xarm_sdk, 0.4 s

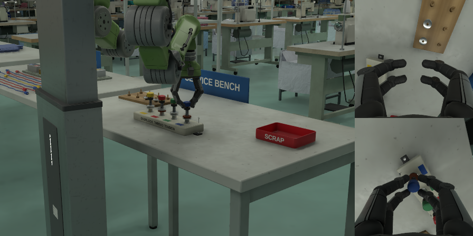R 314 39 921, 0 0 -100, -94 35 0, 16, tips 18 -16 147, 18 16 147, -18 16 146, -18 -16 147. L 397 396 975, 0 0 -100, 91 41 0, 28, tips 18 22 131, 18 -22 130, -18 -22 130, -18 22 130. Base. Camera -567 -1415 1313, 49 84 -25, 86 -50 0
right.set_servo_cartesian([313.9, 39.5, 921.2, -179.9, 0.2, -110.4])
right.set_gripper_position(110)
right.move_thumb(18.3, -16.0, 146.9)
right.move_index(18.4, 16.3, 146.7)
right.move_middle(-18.4, 16.0, 146.4)
right.move_ring(-18.4, -16.1, 146.9)
left.set_servo_cartesian([397.0, 395.6, 975.1, -179.9, 0.1, 114.5])
left.set_gripper_position(190)
left.move_thumb(18.4, 22.2, 130.7)
left.move_index(18.4, -22.0, 130.5)
left.move_middle(-18.4, -22.0, 130.5)
left.move_ring(-18.4, 22.0, 130.5)
base.move(0.0, 0.0, 0.0)

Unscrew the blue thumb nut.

right.set_servo_cartesian([314.2, 39.8, 920.5, -179.9, 0.2, -162.9])
right.move_index(18.4, 16.2, 146.7)
right.move_middle(-18.4, 16.7, 146.5)
right.move_ring(-18.4, -16.5, 146.9)
left.set_servo_cartesian([396.8, 395.6, 975.3, -179.9, 0.1, 114.5])
left.set_gripper_position(192)
left.move_thumb(18.4, 22.1, 130.7)
left.move_index(18.4, -22.4, 130.1)
left.move_middle(-18.4, -22.4, 130.1)
left.move_ring(-18.4, 22.4, 130.1)
base.move(-0.3, 0.0, 0.0)
